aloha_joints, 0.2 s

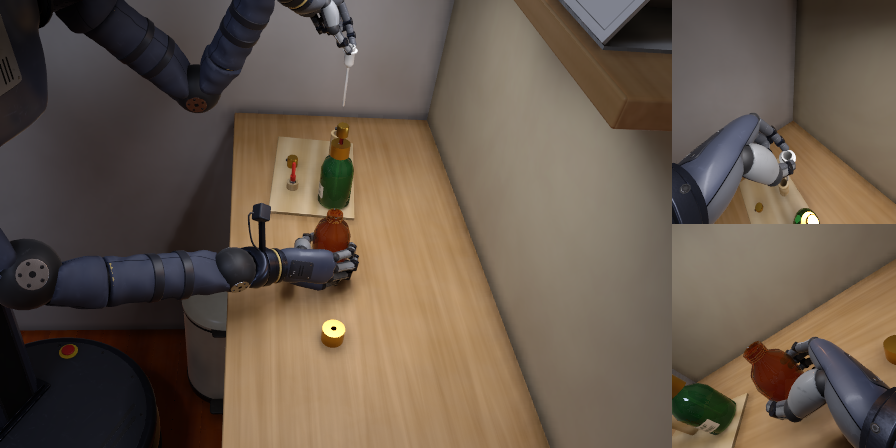R joints 44 -7 -71 46 -124 0 -117, 591 245 61, -1 94 -34, 100 1 0, 60, tips 15 9 124, 21 83 125, 4 85 125, -13 85 122, -28 80 110. L joints 30 28 15 121 -13 -115 74, 494 505 326, 56 7 -82, 9 -100 -3, 6, tips 15 -33 124, 16 -63 125, 6 -45 63, -10 -43 56, -22 -42 51. Torso joints 797. Base. Camera 843 -598 865, -21 73 -65, 92 37 11
[0.515, 0.496, 0.270, 2.106, -0.229, -2.009, 1.293, 0.06, 0.015, -0.033, 0.124, 0.016, -0.063, 0.125, 0.006, -0.045, 0.063, -0.010, -0.043, 0.056, -0.022, -0.042, 0.051, 0.760, -0.116, -1.240, 0.805, -2.171, -0.008, -2.049, 0.63, 0.015, 0.009, 0.124, 0.021, 0.083, 0.125, 0.004, 0.085, 0.125, -0.013, 0.085, 0.122, -0.028, 0.080, 0.110, 0.797, 0.000, 0.000, 0.000]

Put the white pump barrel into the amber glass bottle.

[0.663, 0.285, 0.278, 2.117, -0.460, -2.019, 1.063, 0.00, 0.016, -0.043, 0.121, 0.017, -0.053, 0.122, 0.006, -0.045, 0.063, -0.010, -0.043, 0.056, -0.021, -0.041, 0.052, 0.757, -0.114, -1.234, 0.810, -2.172, -0.003, -2.053, 0.47, 0.016, 0.028, 0.122, 0.021, 0.072, 0.124, 0.004, 0.078, 0.124, -0.013, 0.082, 0.122, -0.028, 0.079, 0.110, 0.797, 0.000, 0.000, 0.000]
